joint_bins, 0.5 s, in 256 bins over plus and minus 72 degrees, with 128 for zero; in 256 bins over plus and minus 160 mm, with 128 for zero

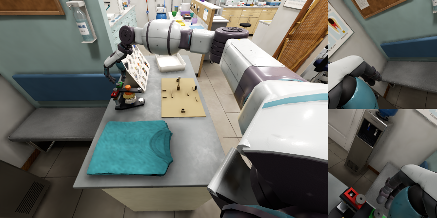R joints 110 58 -89 83 106 -56 -30, 812 -346 168, 0 -1 -100, 64 76 -1, 33, tips 21 31 153, 34 85 155, 9 85 155. L joints 106 39 -45 106 61 -110 49, 720 175 467, 1 0 -100, -100 0 -1, 119, tips 22 14 152, 30 -130 154, 6 -130 154. Torso joints 487. Base. Head -47 45. Camera 166 -59 574, 48 -51 -71, -73 -68 0

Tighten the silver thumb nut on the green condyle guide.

122 122 138 116 138 111 96 71 128 128 128 128 128 128 128 128 128 128 128 128 128 128 128 128 255 128 128 128 128 128 128 128 128 128 128 128 128 128 128 128
